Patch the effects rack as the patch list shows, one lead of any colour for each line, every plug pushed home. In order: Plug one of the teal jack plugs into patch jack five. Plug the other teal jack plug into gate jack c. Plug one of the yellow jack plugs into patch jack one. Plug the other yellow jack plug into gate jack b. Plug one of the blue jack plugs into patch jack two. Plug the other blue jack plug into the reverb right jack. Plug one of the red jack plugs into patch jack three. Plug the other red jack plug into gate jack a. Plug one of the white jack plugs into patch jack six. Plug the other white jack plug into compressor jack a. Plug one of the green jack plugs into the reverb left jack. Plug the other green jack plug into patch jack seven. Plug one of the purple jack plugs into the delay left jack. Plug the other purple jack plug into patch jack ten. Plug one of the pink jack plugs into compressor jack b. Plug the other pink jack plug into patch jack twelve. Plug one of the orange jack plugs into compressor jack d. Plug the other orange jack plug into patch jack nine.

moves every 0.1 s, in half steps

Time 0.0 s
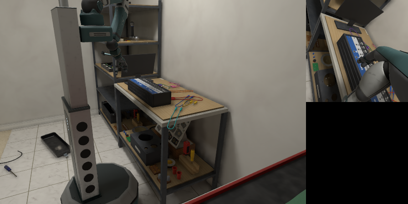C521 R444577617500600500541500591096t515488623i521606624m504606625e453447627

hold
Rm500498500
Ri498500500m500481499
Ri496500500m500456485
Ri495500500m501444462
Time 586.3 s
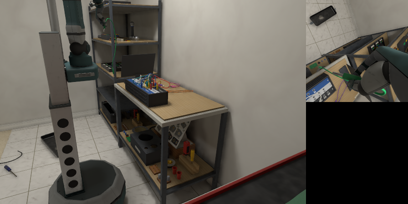C521 R411496661550587499444533576000t516536624i516556625m506545563e392444554

hold
hold
hold
hold
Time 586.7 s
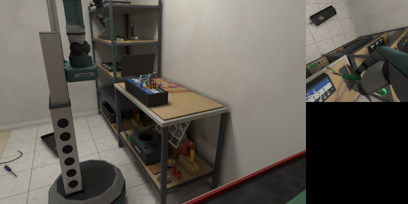C521 R411496661550587499444533576000t516536624i516556625m506545563e392444554

hold
hold
hold
hold
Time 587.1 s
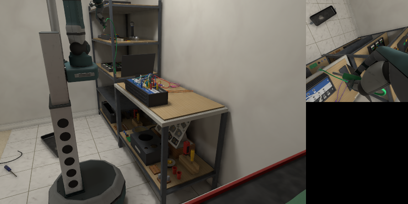C521 R411496661550587499444533576000t516536624i516556625m506545563e392444554

hold
hold
hold
hold
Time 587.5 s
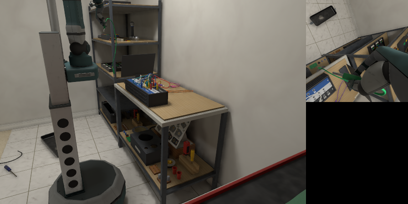C521 R411496661550587499444533576000t516536624i516556625m506545563e392444554

hold
hold
hold
hold
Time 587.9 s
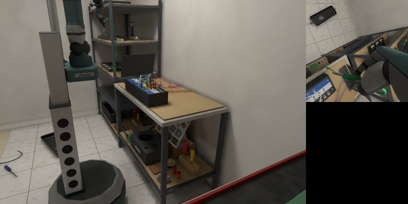C521 R411496661550587499444533576000t516536624i516556625m506545563e392444554

hold
hold
hold
hold
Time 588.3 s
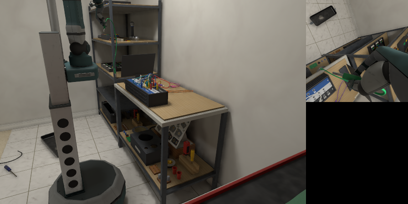C521 R411496661550587499444533576000t516536624i516556625m506545563e392444554

hold
hold
hold
hold
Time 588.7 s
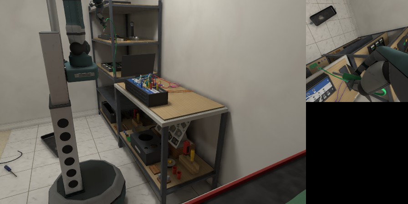C521 R411496661550587499444533576000t516536624i516556625m506545563e392444554

hold
hold
hold
hold
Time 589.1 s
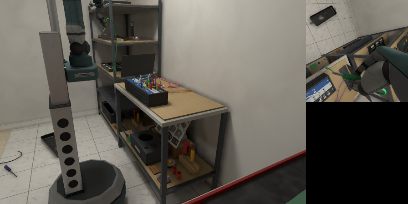C521 R411496661550587499444533576000t516536624i516556625m506545563e392444554

hold
hold
hold
hold
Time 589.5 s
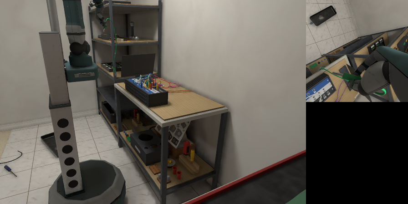C521 R411496661550587499444533576000t516536624i516556625m506545563e392444554

hold
hold
hold
hold
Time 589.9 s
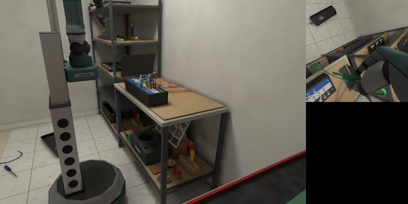C521 R411496661550587499444533576000t516536624i516556625m506545563e392444554

hold
hold
hold
hold
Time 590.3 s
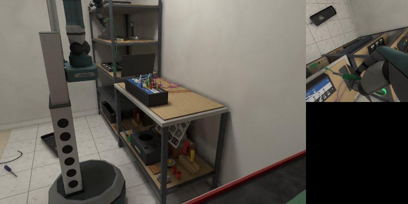C521 R411496661550587499444533576000t516536624i516556625m506545563e392444554

hold
hold
hold
hold
